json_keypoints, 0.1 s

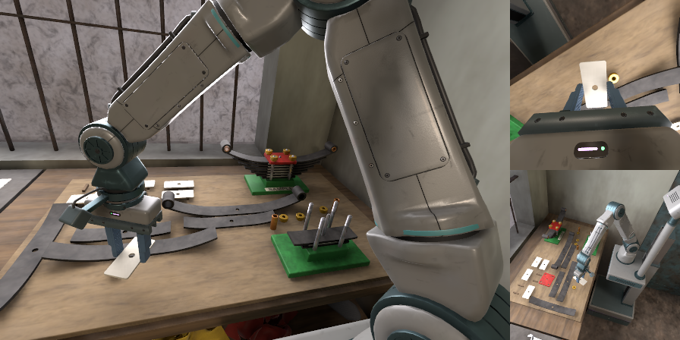R 353 360 95, 0 0 -100, 39 92 1, 44. Base. Camera -32 256 462, 86 -27 -44, -25 -96 11
{"arm": {"points": [352.9, 359.3, 215.1, 341.2, 330.3, 94.9, 365.8, 389.2, 95.3]}, "base": [0.0, 0.0, 0.000]}

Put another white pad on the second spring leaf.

{"arm": {"points": [357.0, 302.4, 231.0, 341.4, 277.0, 111.0, 372.4, 328.3, 111.1]}, "base": [-0.1, 0.0, 0.000]}
